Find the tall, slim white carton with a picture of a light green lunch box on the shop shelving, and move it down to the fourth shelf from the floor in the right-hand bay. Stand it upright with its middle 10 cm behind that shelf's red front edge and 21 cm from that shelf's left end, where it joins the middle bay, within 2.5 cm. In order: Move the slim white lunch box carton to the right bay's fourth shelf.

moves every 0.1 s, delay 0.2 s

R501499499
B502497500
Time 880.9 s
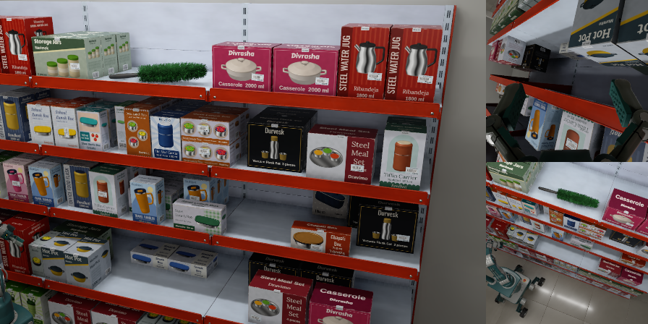C520 R243792754575566510464527589070

B508488500
B515475500
B522464500
B528455500
B531451501
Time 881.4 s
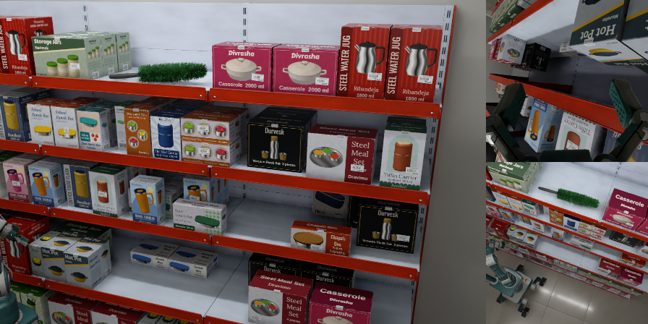C520 R254793755575566510464527589070

B532450501
B531452500
R498499500 B528456500
B524463500
B518472500
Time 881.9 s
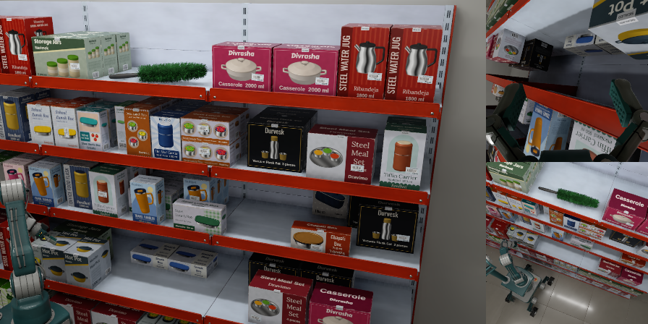C520 R284792758574566511464527589070

B511484500
hold
hold
hold
hold
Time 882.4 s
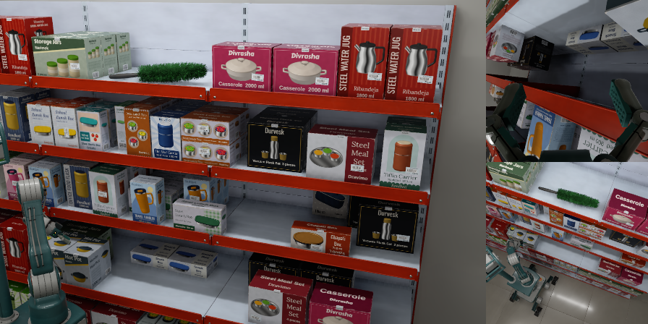C520 R296792760574566511464526589070

hold
hold
hold
hold
hold
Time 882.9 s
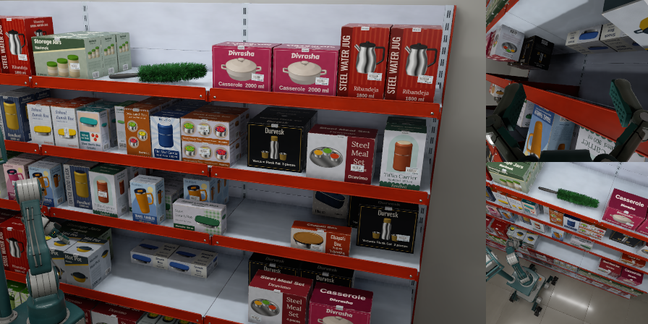C520 R295793760575566511464527589070

hold
R505489496504504503500
R510479493509509507500
R513472492514514511500
R514468492517518513500
R513468493518519514500
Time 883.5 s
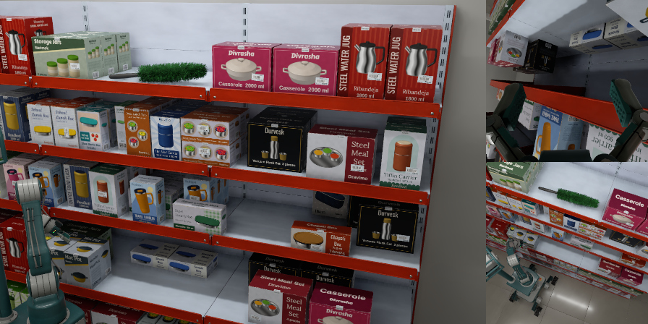C520 R298787758571570510471516594070

R511469494518519515500
R508469496518520515500
R507469499518521515500
R506469501517520516500
R506468502517520516500
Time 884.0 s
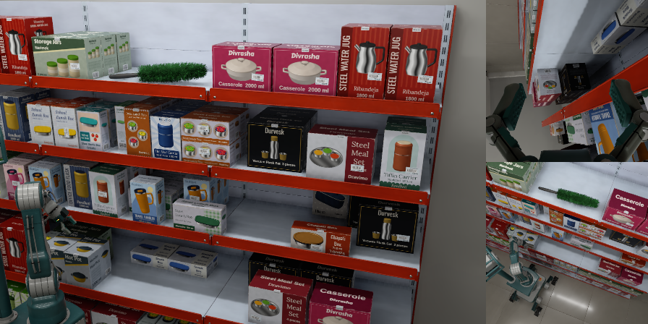C520 R303770756553584513508479597070

R506468503517520516500
R506467505517520516500
R507464507517520516500
R508462508516520516500
R509460509517520516500
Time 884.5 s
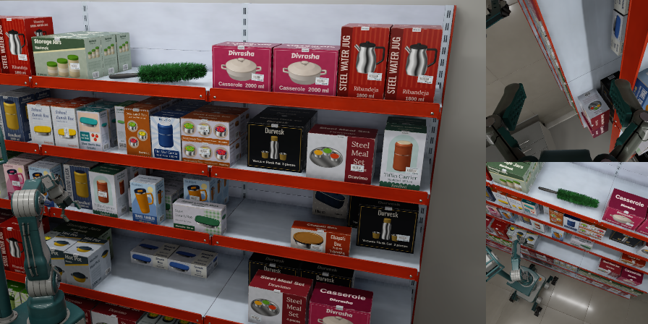C520 R306755758535591524548461578070

R510458510517520516500
R512455511517519516500
R514453512518519516500
R516450512518518516500
R518449512517517515500
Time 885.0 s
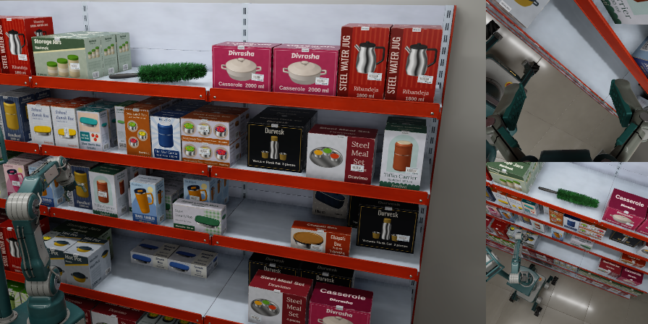C520 R311733764519589542584463540070

R520449512517516513500
R522449511517515512500
R523450509516513510500
R524451508515512509500
R526450508515511508500
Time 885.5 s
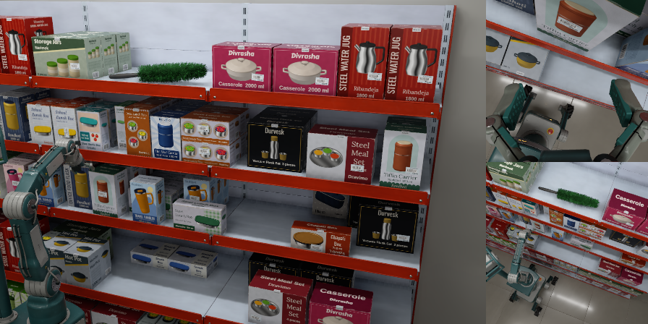C520 R320706771513576564599483500070

R527450507515510506500
R528451505514509503500
R529452503513508501500
R530454502512508499500
R529457500510507496500
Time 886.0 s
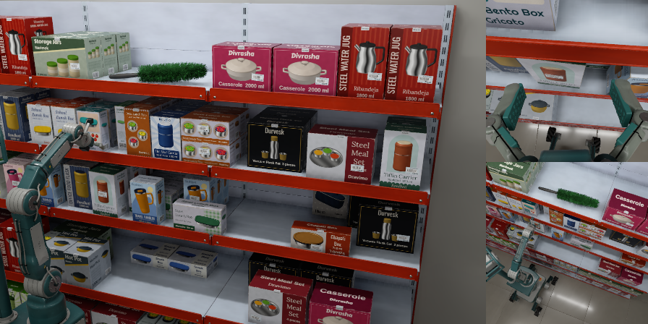C520 R336676776519556580597500477070

R523466499508505496500
R517476499506504497500
R509488499
R504496499
R501498499500500499500
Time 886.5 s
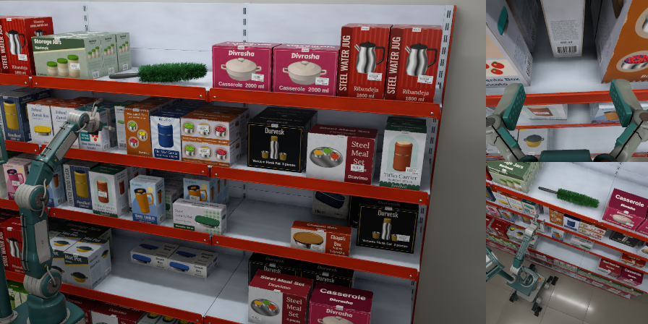C520 R348658777529543585594501467070

hold
R500500501
R501503509
R502506520
R505510530
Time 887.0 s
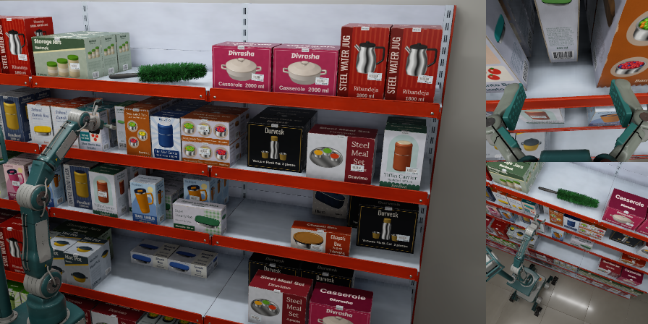C520 R348658777530543585594500467070

R509512534
R512513536
R513512534
R512511530
R511508525
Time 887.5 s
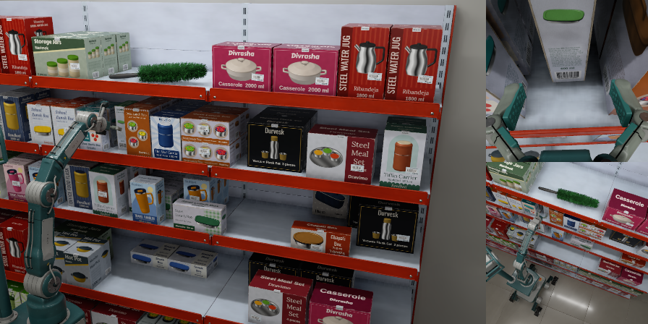C520 R351664793530543585594500467070

R509507522
R508506518
R506505515
R506504513
R505503510
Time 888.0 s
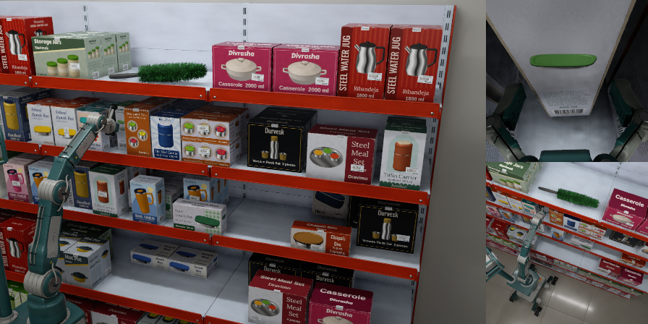C520 R357670809530543585594500467070

R504502507
R502500503
hold
hold
R500498498501500500460
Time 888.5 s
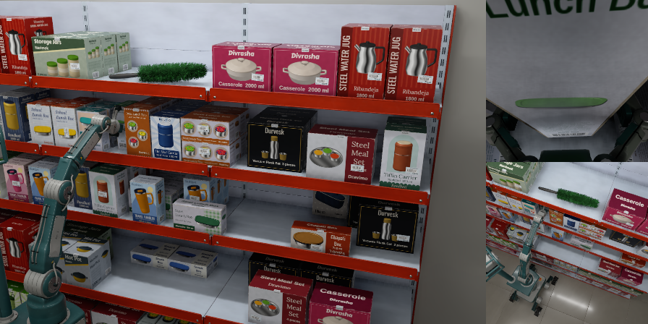C520 R359673814530543585594500467070

R501498498500500500460
R501498498500500500460
R500498498500500500460
R500499498500500500490
R500499498500500500490
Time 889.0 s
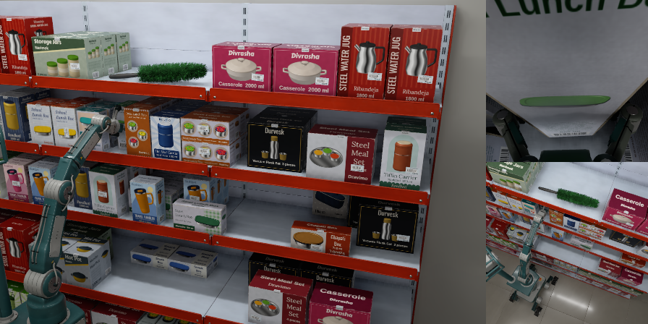C520 R359672814530542585594500467058

R500499499500500500490
hold
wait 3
R499492493
R497486488
R494480482
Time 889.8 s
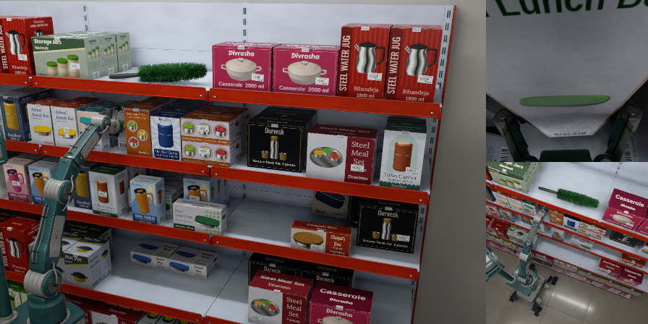C520 R359672814530543585594500467057

R493481478
R491486472
R489492466
R486495459501500500500
R484497455
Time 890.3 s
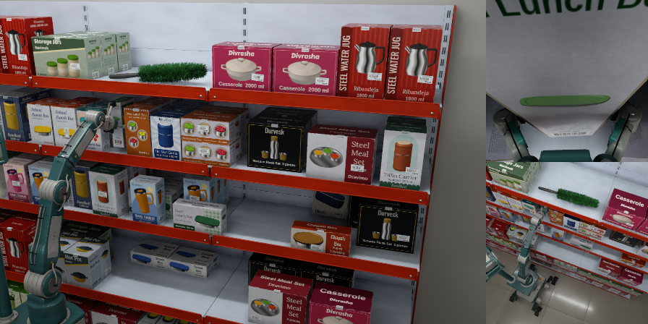C520 R354665801530543585594500467057

R483497452
R483498452
R483498452
R484498452
R485498454
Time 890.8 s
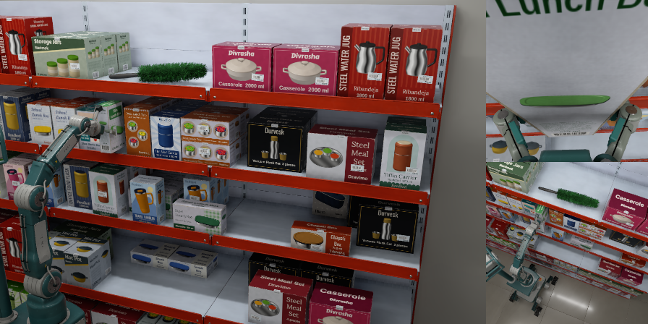C520 R345665776530542586594500467057

R486498458
R489498468
R493498478
R497498489
hold
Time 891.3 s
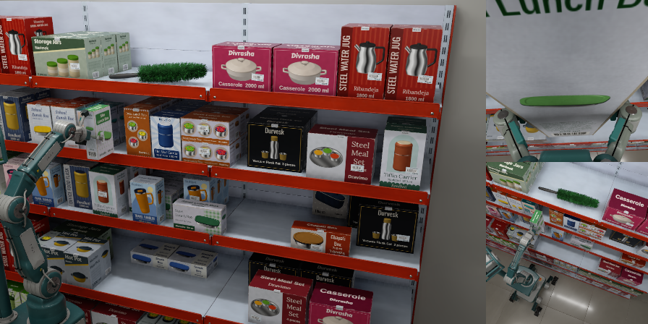C520 R338665757530542586594500467057

hold
hold
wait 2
R502497498
hold
hold
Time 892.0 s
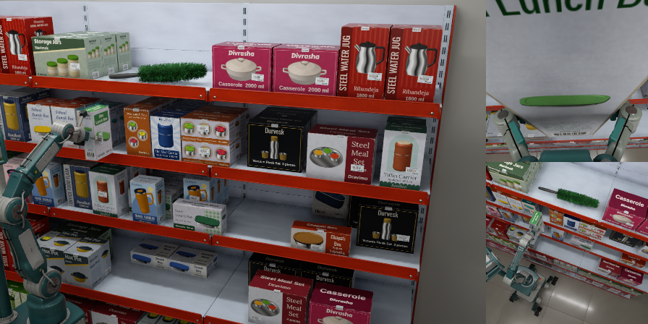C520 R338665756530542585594500467057

hold
B500498500
B500491500
B500481500
B499470500
B499460500
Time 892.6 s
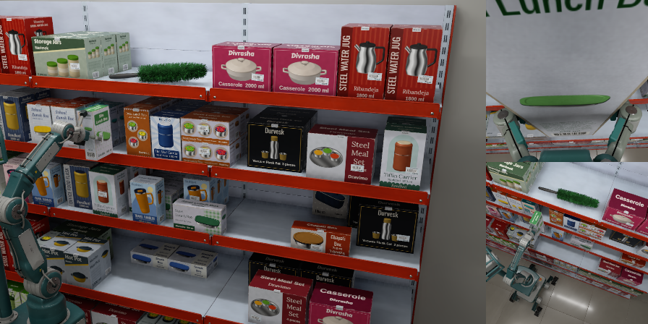C520 R339664756530542585594500467057

B499452500
B499445501
B499441501
B499437500
B499435500
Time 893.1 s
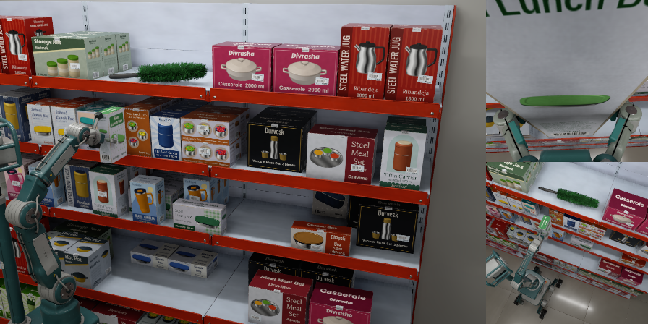C520 R363664743530542585594500467057

B498434501
B498434501
B499437500
B499441500
B499447500
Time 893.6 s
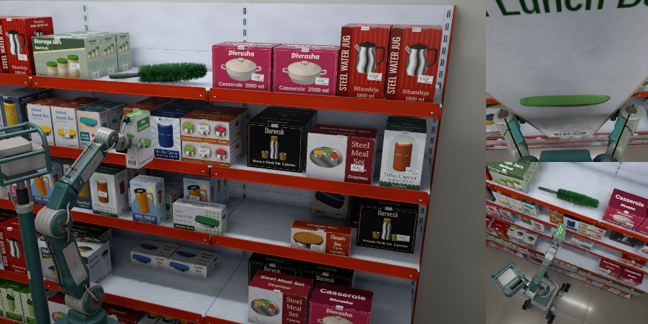C520 R395664727530542586594500467057

B499455500
B499463500
B499472500
B500482500
hold
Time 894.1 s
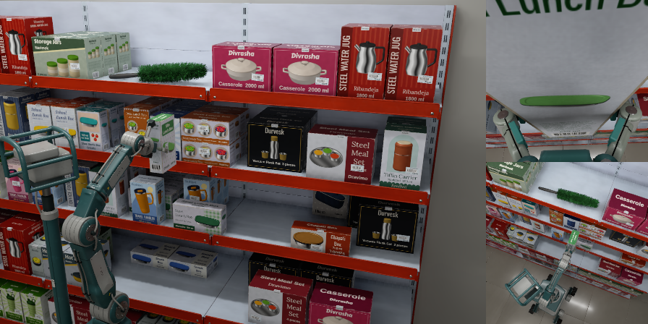C520 R418664715530542586594500467057

hold
hold
hold
hold
hold
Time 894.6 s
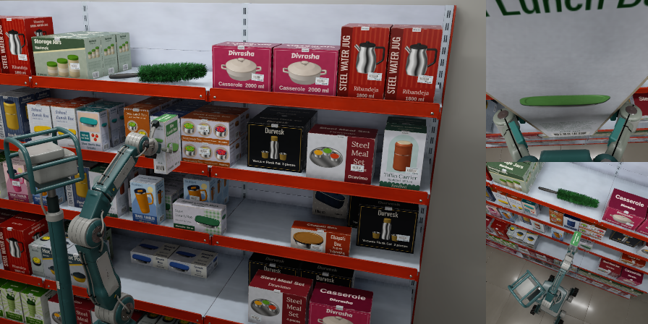C520 R419664714530542586595500467057

hold
hold
hold
R510505501
R521512503
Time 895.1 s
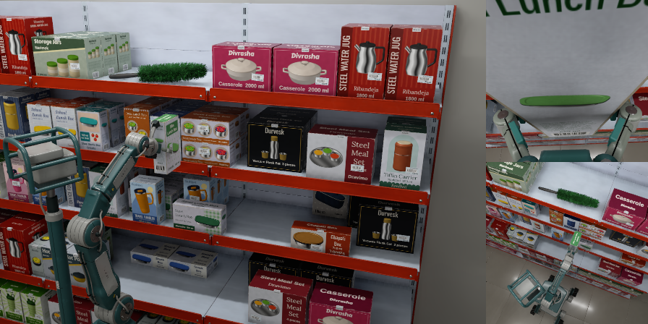C520 R420664714530542586594500467057

R532521505
R538526504
R541531501
R541533498
R541534496
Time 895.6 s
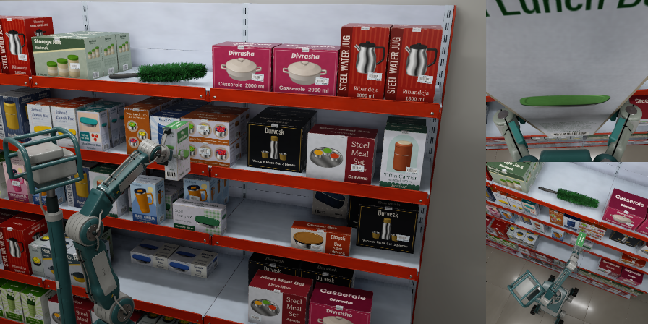C520 R433674716529542586595500468057

R539534494
R537535491
R537536490
R536537488
R536538487499501500500
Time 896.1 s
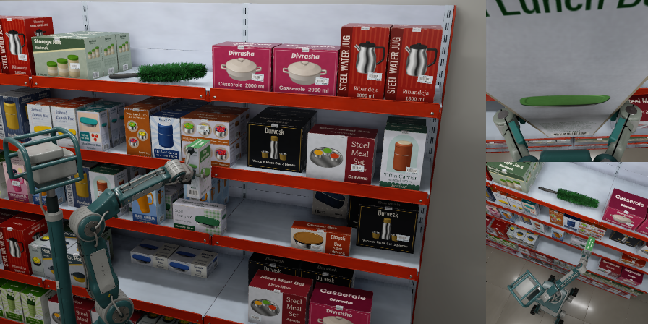C520 R454693714529542586595500467057

R535537486
R535536487
R535537487
R535537486
R535537486
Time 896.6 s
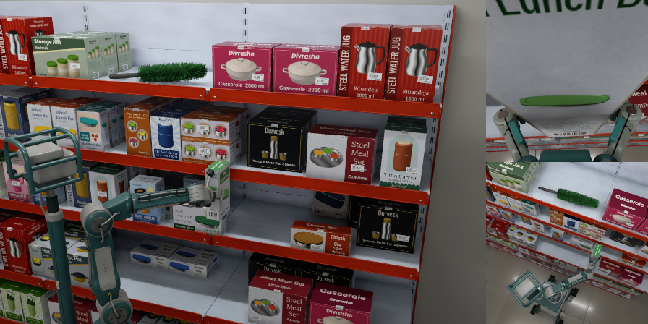C520 R476717707530543585594500467057

R535538487
R535537490
R535534494
R535529508
R533523524
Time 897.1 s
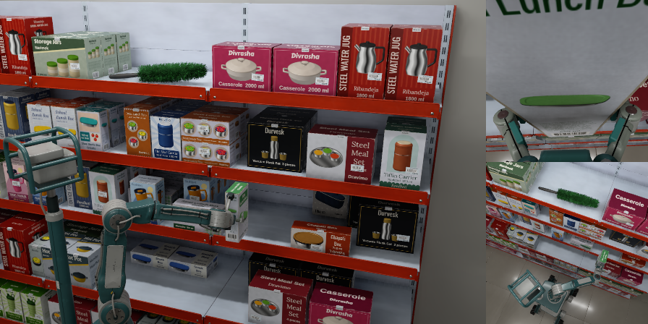C520 R495738701530543585594500467057

R527513538
R520504545
R516499546
R514498544
R512497540
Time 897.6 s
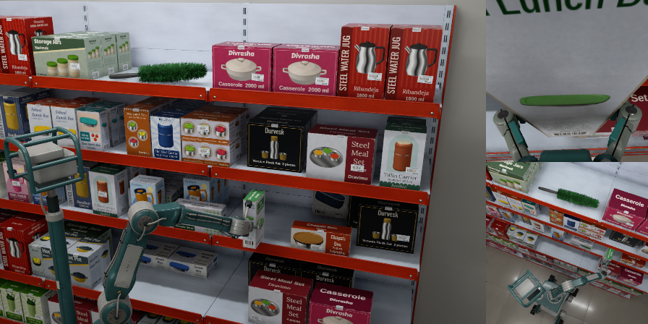C520 R510748716530543585594500467057

R510496536
R509496531
R508497527
R505500521
R504504516
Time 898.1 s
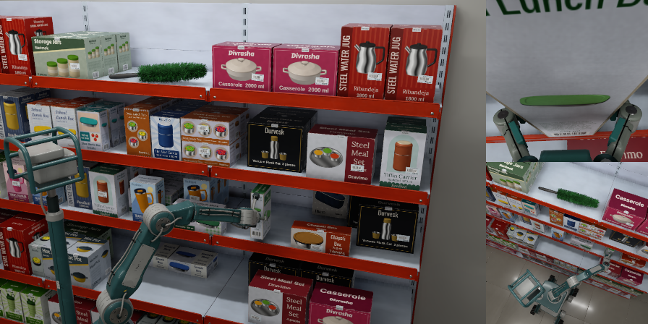C520 R517749737530543585594500467057

R502507510
R500509504
R499510500
R499507500
R499502499
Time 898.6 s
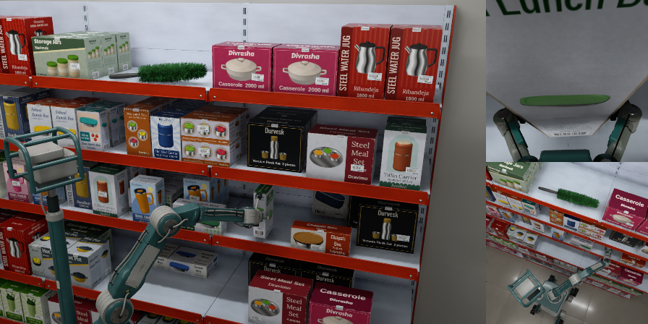C520 R520753745530543585594500467057

R499499499
hold
hold
R499499499500500500513
hold
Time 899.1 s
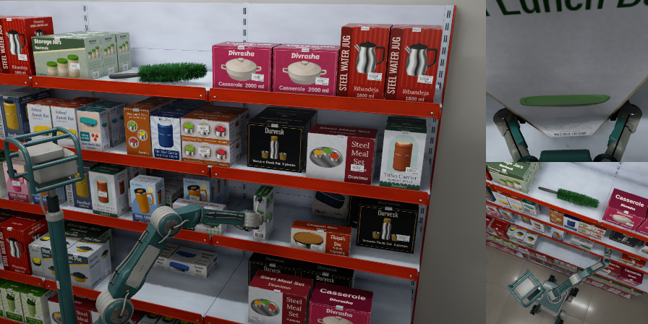C520 R520756746530542585594500467057

hold
hold
R497497493
R493495483
R488492469
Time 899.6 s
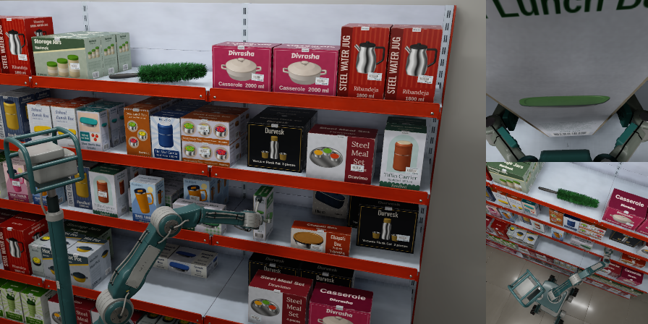C520 R520756744530542585594500467070

R483491458
R481489452
R481489451
R483491456
R487493466
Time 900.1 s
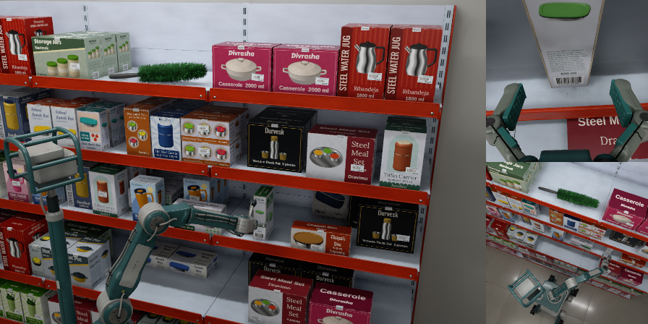C520 R512751722530542585594500466070

R492495479
R496497491
hold
hold
hold
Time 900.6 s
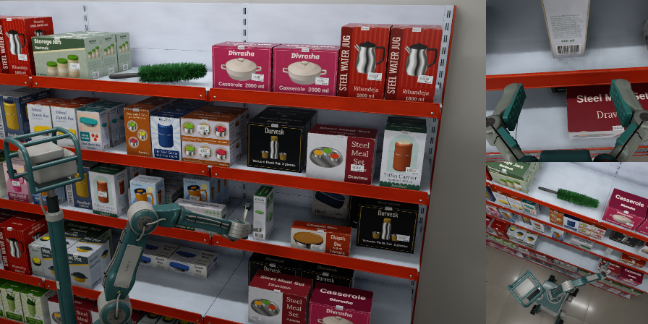C520 R508750713530542586594500467070

R499498499
hold
R498497499
hold
hold
R499499499
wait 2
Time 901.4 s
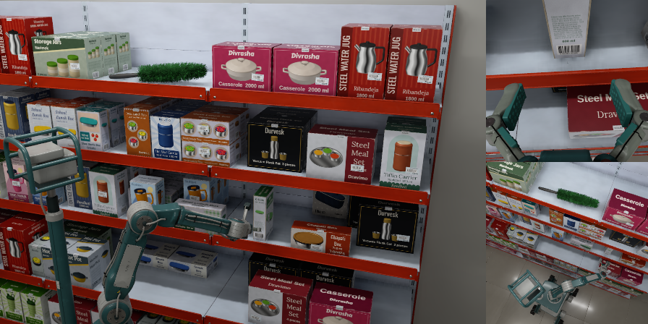C520 R508750713530542585594500467070

R499498499
hold
hold
hold
hold
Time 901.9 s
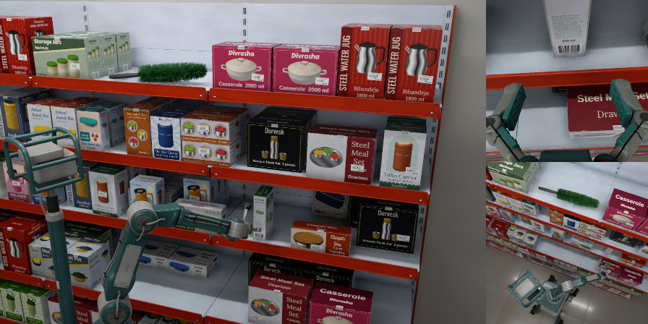C520 R508750712530542585594500467070

done
